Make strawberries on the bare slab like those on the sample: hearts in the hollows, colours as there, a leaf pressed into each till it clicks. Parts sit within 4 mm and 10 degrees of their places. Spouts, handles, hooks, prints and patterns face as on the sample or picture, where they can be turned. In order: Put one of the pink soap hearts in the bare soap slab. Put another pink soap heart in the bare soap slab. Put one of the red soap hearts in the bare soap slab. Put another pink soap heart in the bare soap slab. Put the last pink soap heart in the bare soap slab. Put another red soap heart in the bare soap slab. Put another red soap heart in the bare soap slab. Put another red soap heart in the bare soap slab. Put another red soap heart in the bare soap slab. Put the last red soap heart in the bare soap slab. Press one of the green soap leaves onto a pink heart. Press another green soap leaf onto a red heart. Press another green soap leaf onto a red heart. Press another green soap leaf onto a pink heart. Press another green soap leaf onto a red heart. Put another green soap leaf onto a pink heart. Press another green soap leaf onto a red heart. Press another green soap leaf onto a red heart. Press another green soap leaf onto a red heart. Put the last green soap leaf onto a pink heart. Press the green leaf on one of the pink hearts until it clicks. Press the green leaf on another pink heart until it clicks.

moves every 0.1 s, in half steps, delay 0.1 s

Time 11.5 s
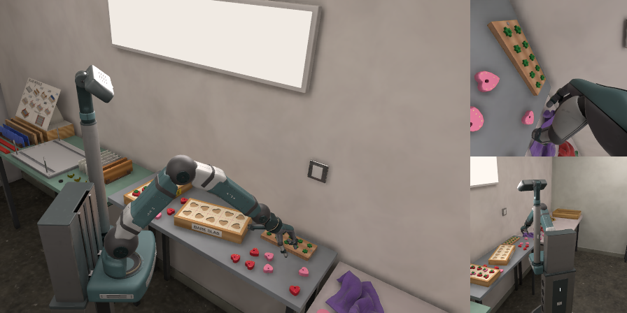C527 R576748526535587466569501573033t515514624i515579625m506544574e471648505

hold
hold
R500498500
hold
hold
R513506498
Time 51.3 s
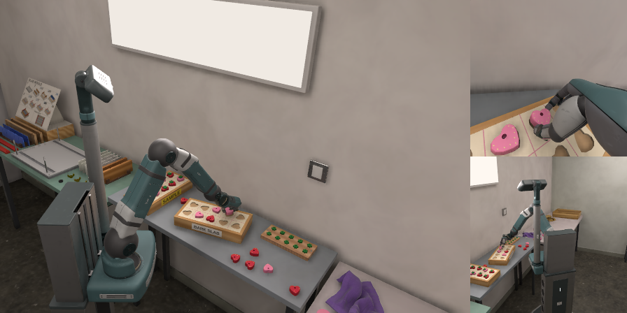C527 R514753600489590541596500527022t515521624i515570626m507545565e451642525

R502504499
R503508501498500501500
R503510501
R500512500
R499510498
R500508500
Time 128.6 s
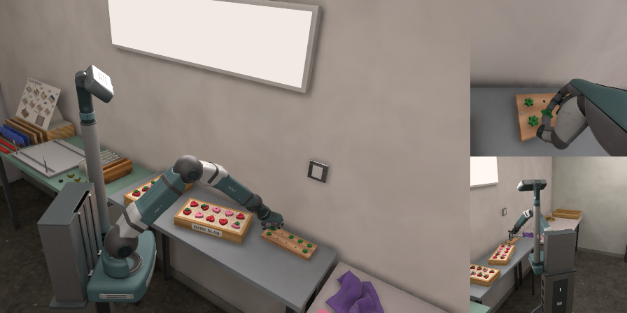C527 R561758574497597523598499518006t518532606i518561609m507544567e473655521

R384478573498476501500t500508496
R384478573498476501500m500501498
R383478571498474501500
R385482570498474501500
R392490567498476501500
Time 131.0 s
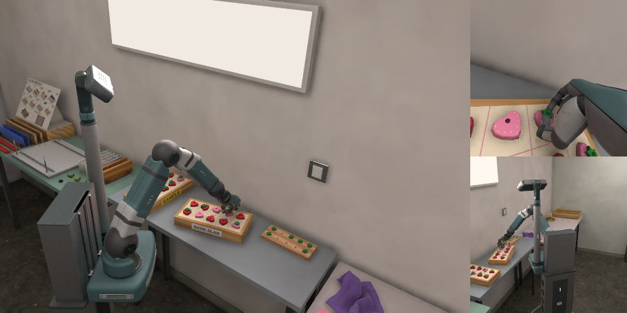C527 R513757602489598518586500552006t518532607i518561609m507545563e453645529

R500516500
hold
hold
R500508500t501513494i503486492
R499502498t500504498i501495498
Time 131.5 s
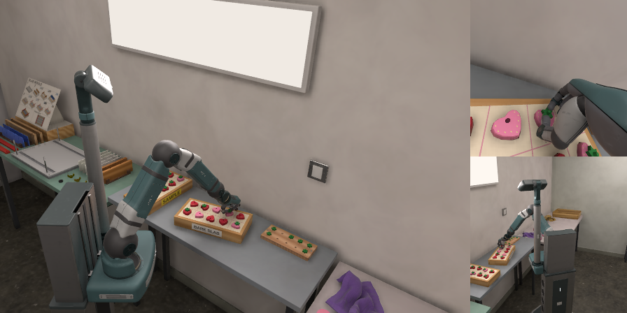C527 R513758602490598519586499551006t518532606i518561608m507545563e453645529

R499500498t500499500i500501500
R500500500t500496500i499503500
Rt499495500i499505500
R500496500
R500486500t500499500i500503500m500499505
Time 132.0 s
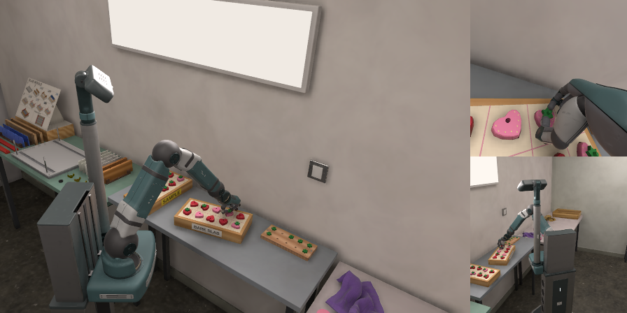C527 R513758602489598518586500551011t518529606i518564609m507545563e453645529

R504474498i500501499m500500506
R520454491500504500500m500500506
R541442478501510502500m500500506
R573460463503518501500m500499505
R603488451503524501500
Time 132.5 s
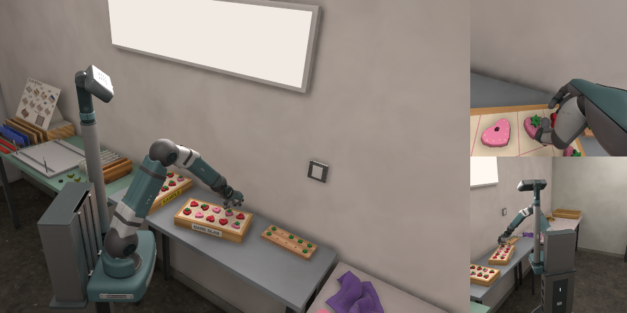C527 R517749600490598519587500548013t518527606i517566608m507544570e451642525

R619512443503526501500m500500502
R621522442503526501500
R620524440503526501500
R621526438503524501500
R621526438504524498500
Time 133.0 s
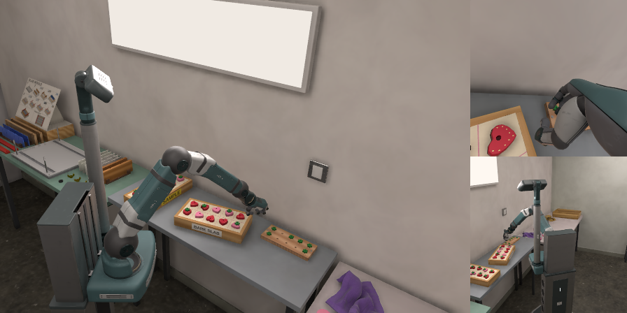C527 R543750589492597523595500530013t518527606i517566608m507544574e464649523

R620526440504522498500
R620526440504522498500
R620526440504522498500
R619526439504520498500
R617526439504520498500
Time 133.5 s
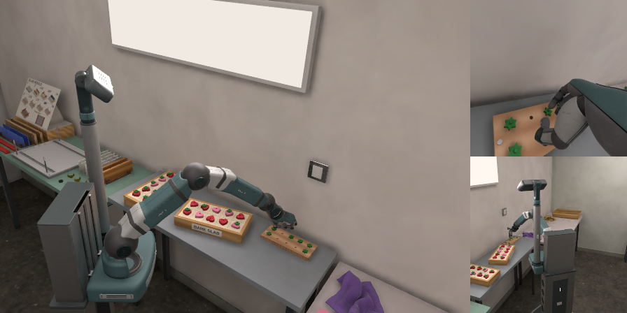C527 R578757573497596528600500507013t518527606i517566608m507544574e481664521

R611532445504518498500
R595538452504514498500
R559542470502510499500
R524538486501504497500
R506524495
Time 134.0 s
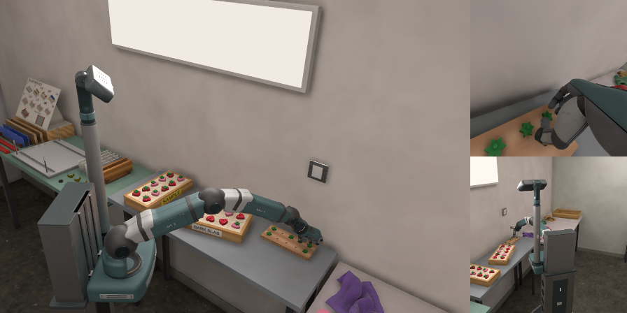C527 R603765561501595530600501494013t518527606i517566608m507544574e495685517

hold
hold
hold
R498502501t500505500i501495500
R500504500
hold
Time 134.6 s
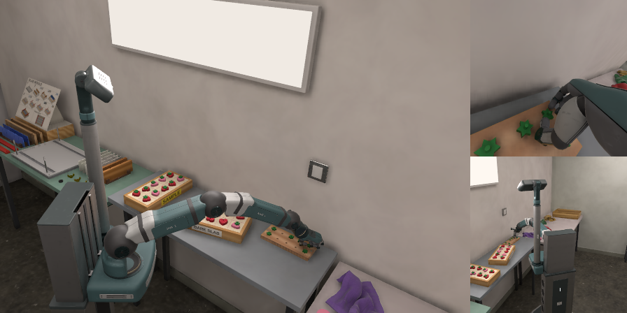C527 R604769560502595530600500493013t518528606i517566608m507544574e496688517

Ri500495500
Rt500499499i500498499
Rt500502498i501495498m500500498
Rt500506496i501493496m500500497
R498496501t500508496m500500497
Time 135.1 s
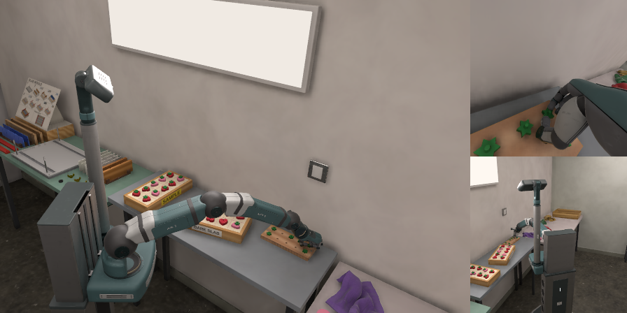C527 R604769560502595530600500493007t518530606i518561608m507544573e496688517

R488474503t500504498i501495497m500500497
R470452508500498500500t500501499i501497498m500500497
R431446518500494500500t500501499m500500497
R393458527498490501500m500500497
R375470531498486501500t500502498m500500497
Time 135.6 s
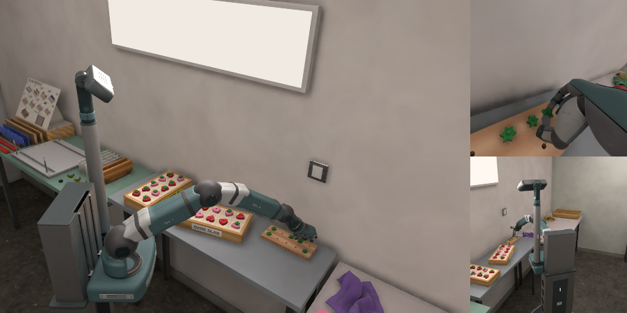C527 R594761562502595530600499496007t518531606i518561607m507544568e491676517

R370476534498484501500t500503498i501495498m500500497
R368478534496484502500t500504498m500500497
R366480535496484502500i501494497
R367480537498482501500t500505497i501493496m500501498
R368480539498482501500t500506497i501492496
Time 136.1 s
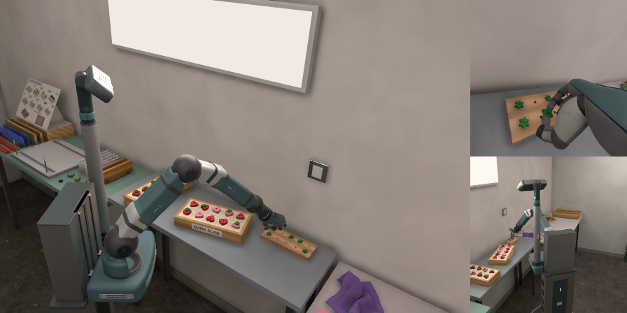C527 R560754570498596529599499510006t518532606i518562608m507544564e472653518

R366478540497480504500t500508497i501490496
R365478538496478502500
R365478538498478501500
R365480538498476501500
R366480540498474501500
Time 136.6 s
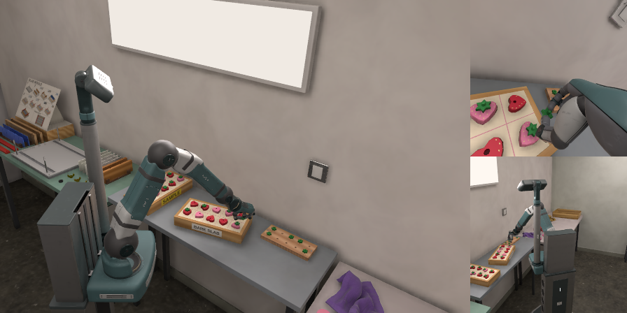C527 R525749579493596526596499529007t518531607i518561608m507545563e452639516

R366484540498474501500
R370498538498474501500
R384518536498474501500
R424538526498482501500
R465548515
